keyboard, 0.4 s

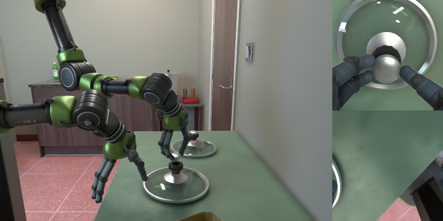R -124 353 595, -1 100 0, -76 0 -64, 126, tips 0 -75 145, 12 74 146, -12 74 146. L 28 328 753, 0 100 1, 81 -1 59, 30, tips 0 24 145, 12 -24 147, -12 -24 147. Base. Camera 447, 0 23 97, 100 1 0

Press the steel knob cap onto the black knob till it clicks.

L> f1 x15 middle 0 1 -1
